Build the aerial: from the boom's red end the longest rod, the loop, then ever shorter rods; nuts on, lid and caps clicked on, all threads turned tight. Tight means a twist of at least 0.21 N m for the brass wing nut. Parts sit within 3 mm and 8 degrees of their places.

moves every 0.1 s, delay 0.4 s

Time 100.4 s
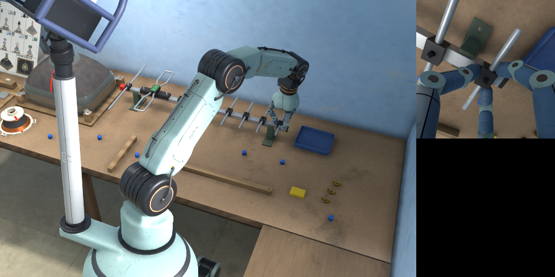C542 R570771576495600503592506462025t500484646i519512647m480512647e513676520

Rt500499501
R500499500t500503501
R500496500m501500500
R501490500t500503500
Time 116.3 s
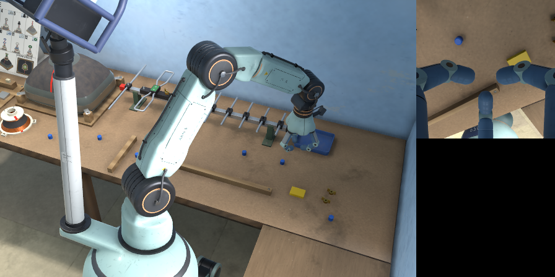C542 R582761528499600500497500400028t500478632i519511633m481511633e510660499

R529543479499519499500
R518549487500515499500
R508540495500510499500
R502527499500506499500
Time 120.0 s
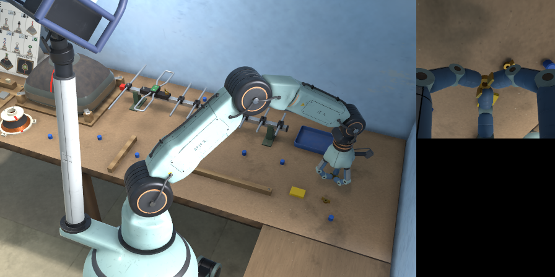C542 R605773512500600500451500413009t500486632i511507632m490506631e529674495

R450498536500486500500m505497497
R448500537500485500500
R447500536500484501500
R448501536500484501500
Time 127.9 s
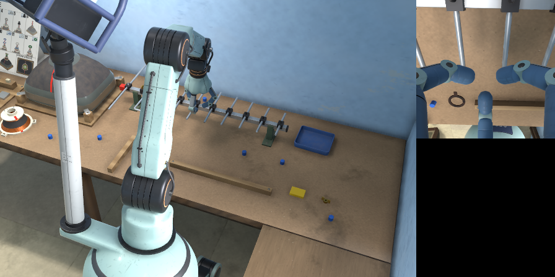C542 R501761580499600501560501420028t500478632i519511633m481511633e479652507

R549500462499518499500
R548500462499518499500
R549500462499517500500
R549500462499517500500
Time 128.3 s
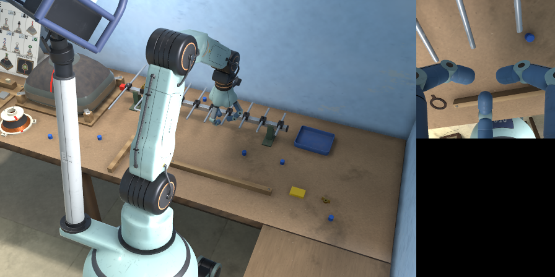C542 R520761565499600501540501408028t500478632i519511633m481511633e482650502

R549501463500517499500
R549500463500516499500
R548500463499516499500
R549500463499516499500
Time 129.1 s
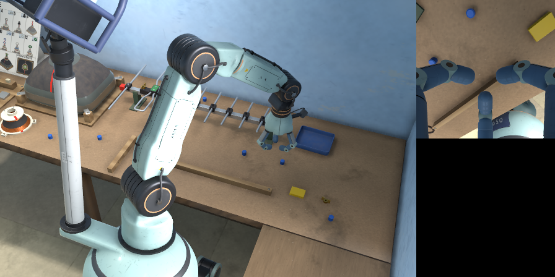C542 R562761531499600501488501401028t500478632i519511633m481511633e496652497

R544520466500512499500
R536533472499511499500
R525547481499510499500
R514548491500508499500
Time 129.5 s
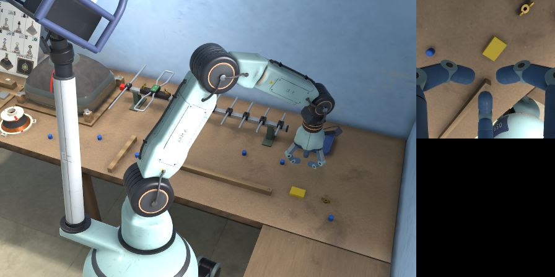C542 R584761514499600500466500406028t500478632i519511633m481511633e510658495

R505538497500505499500
R501525500500503499500
R500511501
hold
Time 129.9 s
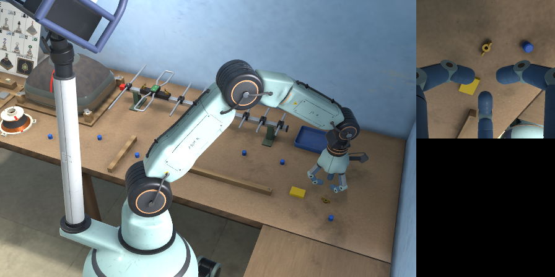C542 R600775501499600500450500413028t500478632i519511633m481511633e525668492

hold
R499509502
R498518504499501500500
R498520503
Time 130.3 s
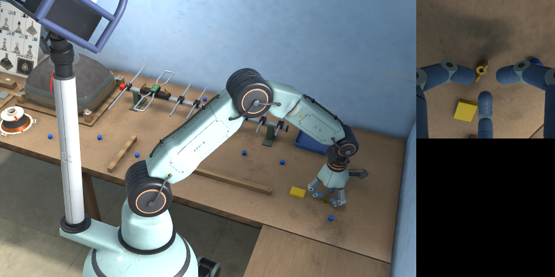C542 R601787500500600500446500416028t500478632i519511633m481511633e530674492

R499516501
R500509500
hold
hold
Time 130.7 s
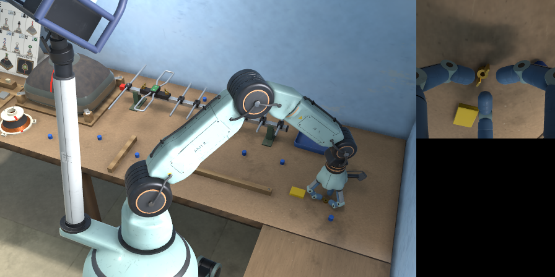C542 R601791502500600499445499416028t500478632i519511633m481511633e532676494

Rt500505500i496498500m504498500
hold
hold
Rt500503501i496498501m504498501
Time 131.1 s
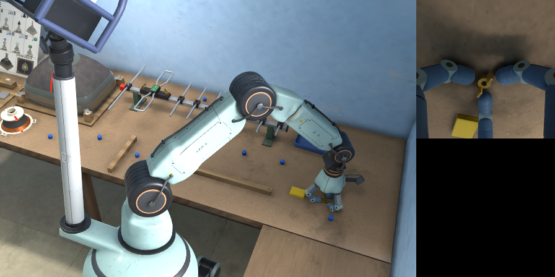C542 R601794502500600499445500417028t500478632i519511632m481511632e533677494

Rt500503501
Rt500503501i496498501m504498501
Rt500504500i496498500m504498500
Rt500499500i496497500m504498500
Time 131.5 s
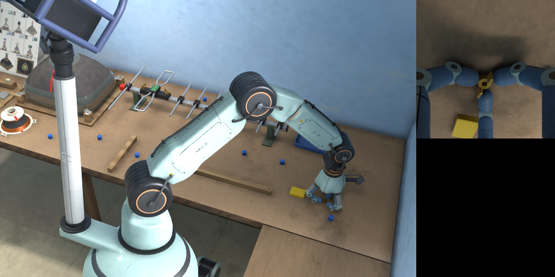C542 R601794502500600499445500417018t500483632i515509632m485508632e533677494

Ri496497500m499500500
Rt500501499i498498499m501499499
Rt500505498i496498497m504498497
Rt500508496i494496495m508496495
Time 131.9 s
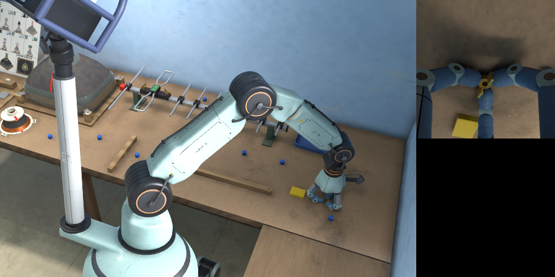C542 R601794502500600499445500417012t500485633i512508633m488507633e532677494

R500496500m508495495
R500486499
R500472500500499500500i494495495m506495496
R499459500500497500500
R495451503500494500500
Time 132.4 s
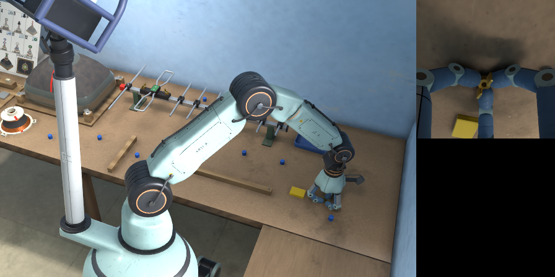C542 R601794502500600499445500417010t500486632i510507632m490506632e532677494

R489446508500492500500
R478451516500491501500
R467462525500489501500
R459476531500489501500
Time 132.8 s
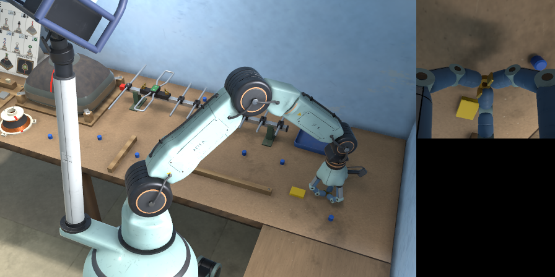C542 R601783502500600499447500415009t500486632i510507632m490506632e528672493

R453489535500488501500
R452497536500488500500
R452500536500488500500
R451500537500487501500
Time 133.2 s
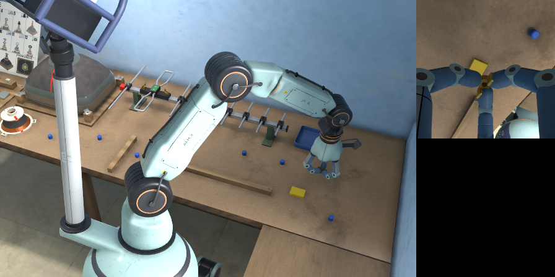C542 R592762508500600500459500409009t500486632i510507632m490506632e514661493

R451500537500486501500
R452500536501485501500
R452500536501485501500
R452500536500485501500
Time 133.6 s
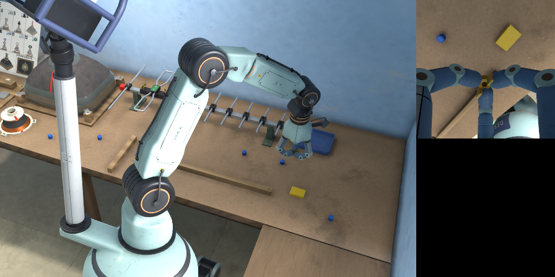C542 R568759526501600499479499402009t500486632i510507632m490506632e496652497

R452500536500485501500
R452501536501484501500
R451501537501484501500i495494496
R452500537500484501500
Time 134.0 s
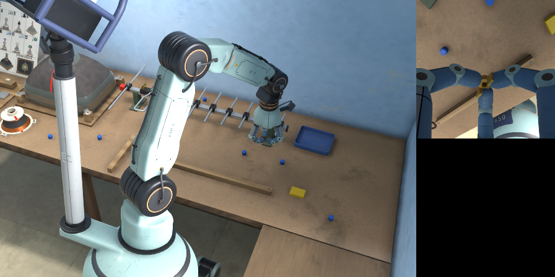C542 R549759540501600499499499400009t500486632i510507632m490506632e489650497

R452500537500484501500
R452500537501484501500
R451500537501484501500
R451500537501485501500
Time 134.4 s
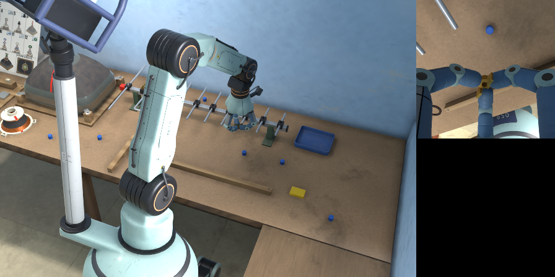C542 R527759556501600499523499403009t500486632i510506632m490506632e482649499

R452501537500485501500
R452501537500485501500
R452500537501485501500
R452500536501485501500
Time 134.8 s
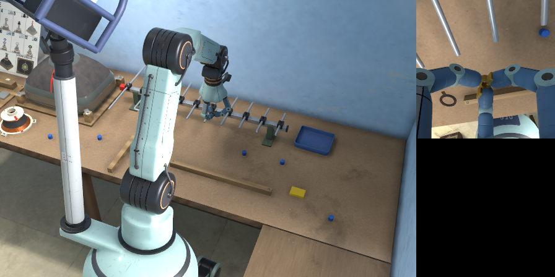C542 R503759574501600499549499413009t500486632i511506632m490506632e478651505

R451500536500486501500
R452500537500487501500
R452501537501487501500m505496497
R452501536501487501500
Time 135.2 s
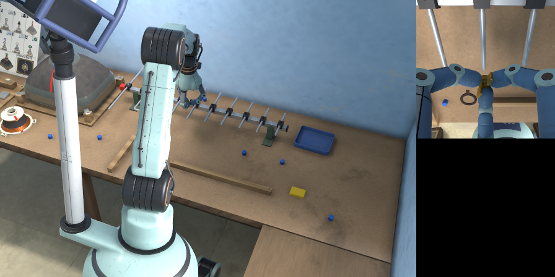C542 R482759590501600500567499426009t500486632i511506632m490506632e474656515

R451500536501488500500
R452500536501489500500
R453500536500490501500
R453503536500491501500
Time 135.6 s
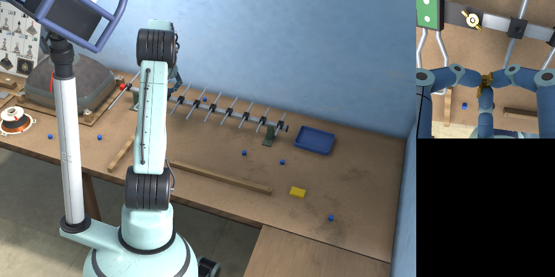C542 R463759604500600499580499439009t500486632i511506632m490506632e468662525

R453508536501492500500
R463513528501494500500
R479518516501496501500
R491516508501498501500
